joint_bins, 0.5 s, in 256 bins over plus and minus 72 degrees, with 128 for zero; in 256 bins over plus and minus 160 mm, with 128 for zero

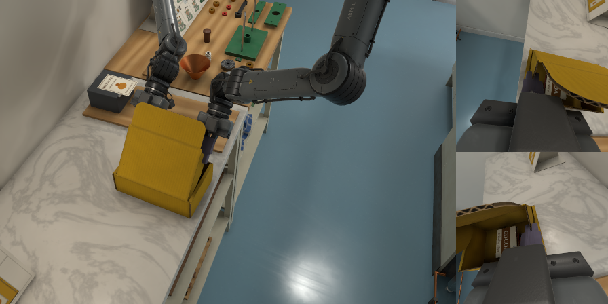R joints -1 33 -54 96 29 -26 35, 463 -156 138, 83 15 -54, 16 -99 -4, 2. L joints 52 17 -116 93 -15 -84 141, 420 53 139, 72 16 -67, 25 -97 3, 2. Torso joints 671. Base. Camera 1053 523 1078, -56 -35 -75, -57 82 5

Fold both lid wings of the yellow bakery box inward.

125 123 124 112 141 157 126 0 132 112 102 115 139 118 140 0 128 128 128 128
